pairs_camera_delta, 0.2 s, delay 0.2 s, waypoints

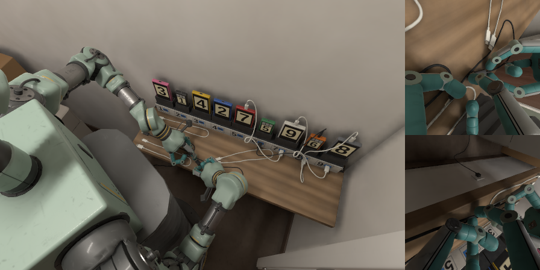R 1 128 949, -38 -12 92, -48 -82 -30, 19, tips 0 28 102, 10 6 144, -11 6 143. L -37 89 966, 65 60 48, 63 -6 -78, 10, tips 0 0 147, 16 -10 108, -17 -10 109. Base. Camera 1705, -5 -48 -88

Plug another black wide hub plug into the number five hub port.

R: rotation rx=-0.2 ry=+0.0 rz=-0.3 grip=-19 thumb thumb_x=+0 thumb_y=+0 thumb_z=-1 index index_x=-14 index_y=-8 index_z=-10 middle middle_x=+13 middle_y=-8 middle_z=-9 | L: position x=+0 y=+1 z=+1 rotation rx=+0.3 ry=+0.2 rz=-0.8 grip=+1 thumb thumb_x=+0 thumb_y=-1 thumb_z=-1 index index_x=+0 index_y=+0 index_z=+1 middle middle_x=+0 middle_y=+0 middle_z=+0 | base forward=+0 left=+0 turn_left=+0.0
